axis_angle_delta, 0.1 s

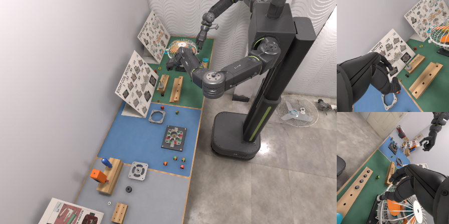R 414 -226 226, 16 2 -99, 17 98 5, 26, tips 13 20 104, 20 58 105, 6 59 105, -9 34 55, -18 33 50. L 543 126 311, -3 -14 -99, -97 25 0, 12, tips 14 -22 90, 15 -56 92, 5 -37 62, -8 -34 55, -18 -34 49. Base. Camera 303 985 1127, 20 -54 -82, -97 -22 -9

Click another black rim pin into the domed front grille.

right position: -1.8 1.4 -0.9; rotation: 0.09 0.13 -0.99 11.6; gripper: 2.6; thumb: 0.0 0.0 0.0; index: 0.0 0.0 0.0; middle: 0.0 0.0 0.0; ring: 0.0 0.0 -0.1; little: 0.0 0.0 0.0
left position: 0.0 0.0 0.0; gripper: 1.1; thumb: 0.0 0.0 0.0; index: 0.0 0.0 0.0; middle: 0.0 0.0 0.0; ring: 0.0 0.0 0.0; little: 0.0 0.0 0.0
base: 0.0 0.0 0.0
